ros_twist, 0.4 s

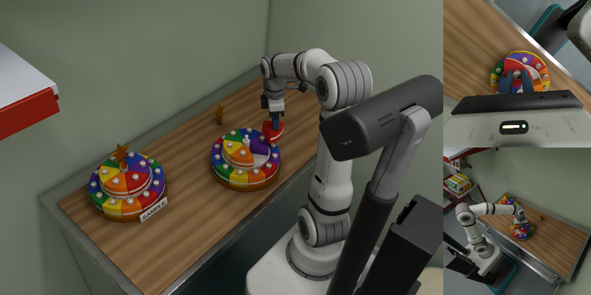R 394 -217 1105, -8 -8 -99, -69 73 0, 18. Base. Camera -180 646 1941, 51 -53 -68, -72 -69 0

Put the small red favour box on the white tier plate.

twist: {linear: {x: 0.003, y: 0.138, z: -0.004}, angular: {x: 0.00, y: 0.00, z: -0.12}}
gripper: {position: 0.015}
cmd_vel: {linear: {x: 0.000, y: 0.000}, angular: {z: 0.000}}
